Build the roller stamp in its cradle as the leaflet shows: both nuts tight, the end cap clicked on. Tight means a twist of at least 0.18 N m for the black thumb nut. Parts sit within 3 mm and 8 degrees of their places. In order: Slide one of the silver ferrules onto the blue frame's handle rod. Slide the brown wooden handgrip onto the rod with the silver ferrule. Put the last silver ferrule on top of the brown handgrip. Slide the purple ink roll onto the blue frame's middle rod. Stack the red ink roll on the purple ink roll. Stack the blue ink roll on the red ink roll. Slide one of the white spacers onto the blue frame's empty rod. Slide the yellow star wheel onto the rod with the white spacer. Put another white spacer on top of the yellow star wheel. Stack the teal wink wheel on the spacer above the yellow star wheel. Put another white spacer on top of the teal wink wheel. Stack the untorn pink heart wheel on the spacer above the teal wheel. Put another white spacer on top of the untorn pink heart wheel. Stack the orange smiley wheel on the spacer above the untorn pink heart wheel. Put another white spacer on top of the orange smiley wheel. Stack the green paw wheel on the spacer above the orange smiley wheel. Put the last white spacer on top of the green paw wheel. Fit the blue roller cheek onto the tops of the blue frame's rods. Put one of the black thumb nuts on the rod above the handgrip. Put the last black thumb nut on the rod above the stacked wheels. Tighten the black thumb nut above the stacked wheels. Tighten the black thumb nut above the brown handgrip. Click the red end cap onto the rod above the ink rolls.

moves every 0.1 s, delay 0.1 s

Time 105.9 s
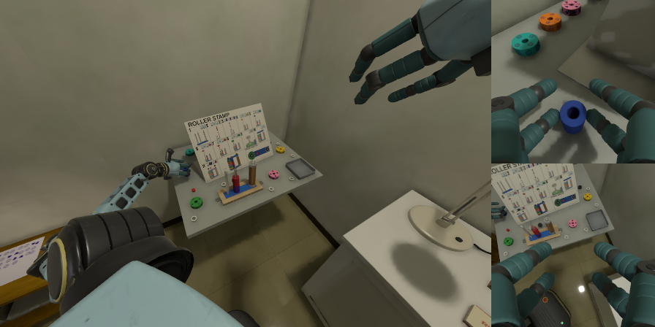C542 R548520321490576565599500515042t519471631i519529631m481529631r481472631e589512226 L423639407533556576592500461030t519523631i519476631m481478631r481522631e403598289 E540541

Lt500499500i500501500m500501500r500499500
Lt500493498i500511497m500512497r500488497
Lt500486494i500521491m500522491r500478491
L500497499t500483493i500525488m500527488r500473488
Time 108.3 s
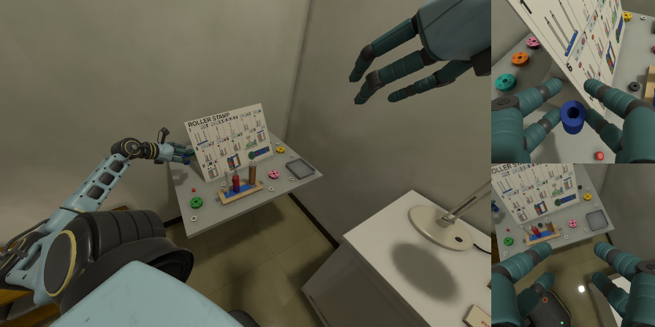C542 R548520321490576565599500515042t519471631i519529631m481529631r481472631e589512226 L435608395553556564577501436021t519518631i519481631m481481631r481520631e396591284 E540541

L557471485500524499500
L559475484500524499500m500505499r500495499
L560479482500524499500r500494499
L561482480500524500500
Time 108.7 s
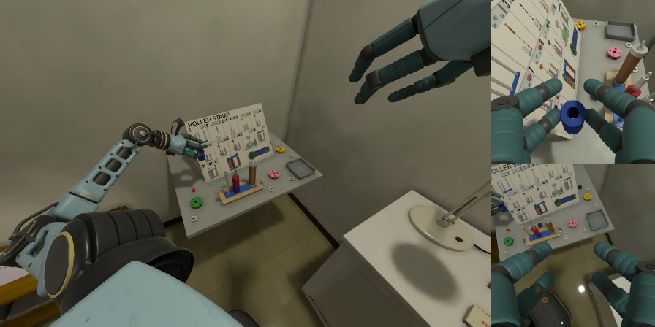C542 R548520321490576565599500515042t519471631i519529631m481529631r481472631e589512226 L455598390568556547557500418021t519518631i519481631m481481631r481519631e396588292 E540541

L562486478500524500500m500506499
L562489477500522500500r500494498
L559492475500520499500
L550497476500516499500e504487521
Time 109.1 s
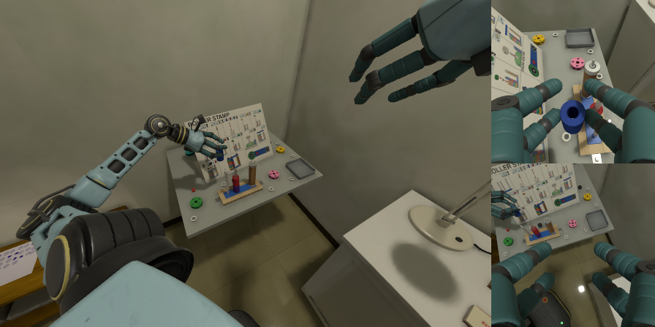C542 R548520321490576565599500515042t519471631i519529631m481529631r481472631e589512226 L476594382578556528533500406021t519518631i519481631m481481631r481519631e398584301 E540541

L539499478500511499500
L524500485500507500500m500507498
hold
hold
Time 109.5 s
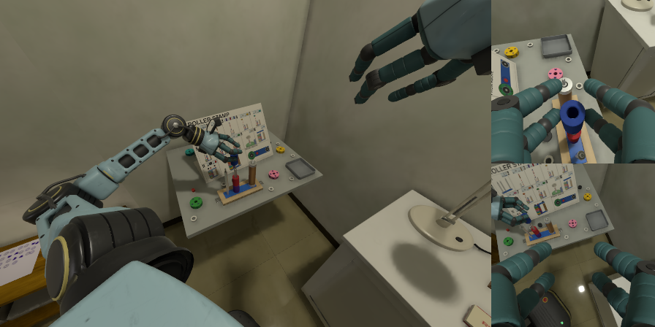C542 R547520321490576565599500515042t519471631i519529631m481529631r481472631e589512226 L488594376581556518521500402021t519518631i519481631m481481632r481519631e399580307 E540541

L501500498
Lr500494498
L500501498
L500507498m500508498
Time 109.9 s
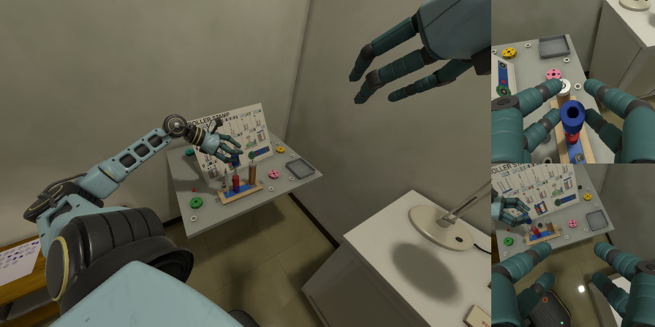C542 R547520321490576565599500515042t519471631i519529631m481529631r481472631e589512226 L489594376581556517520500402021t519518631i519481631m481481631r481519631e399580307 E540541

L499514498m500508497
L499520498
L499523499
L500524499
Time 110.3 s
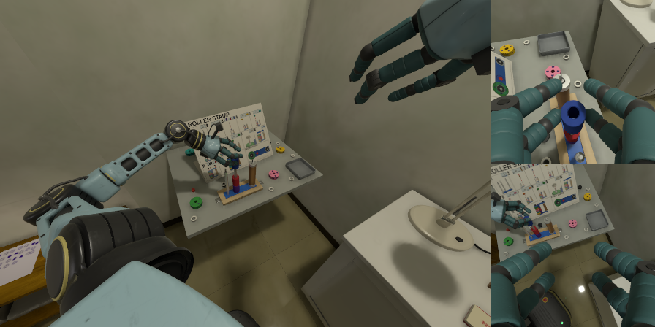C542 R548520321490576565599500515042t519471631i519529631m481529631r481472631e589512226 L489599375581556517520500402021t519518631i519481631m481482631r481519631e399581306 E540541

L500524499
L500526498
L500527498t500506500i500494500m500501499r500499498
L500519498t500508500i500492500m500497499r500502498
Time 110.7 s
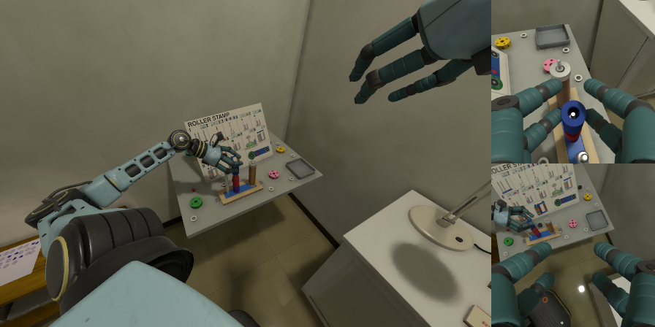C542 R548520321490576565599500515042t519471631i519529631m481529631r481472631e589512226 L489608375581556517520500402021t519518631i519481631m481482631r481519631e399583305 E540541

L500510498m500496499r500503498
Lt500504500m500495499r500504499
Lm500495500r500505501
Lm500496501
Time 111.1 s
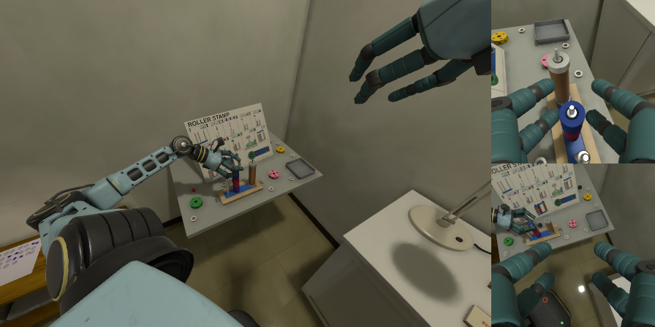C542 R548520321490576565599500515042t519471631i519529631m481529631r481472631e589512226 L489612375581556517520500402036t519526631i519474631m481477630r481523629e399585304 E540541

hold
Lr500502501
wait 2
L500484499
L500470499e498492504
